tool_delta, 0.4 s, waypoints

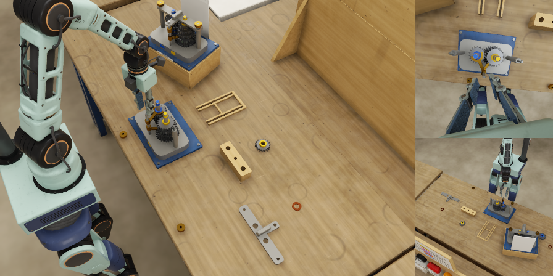R -209 1103 919, 0 100 -1, 79 0 -62, 30. Base. Camera 1301, 0 81 58, 100 0 0

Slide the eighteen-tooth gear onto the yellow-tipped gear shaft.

R499501500500500501500 B506518500
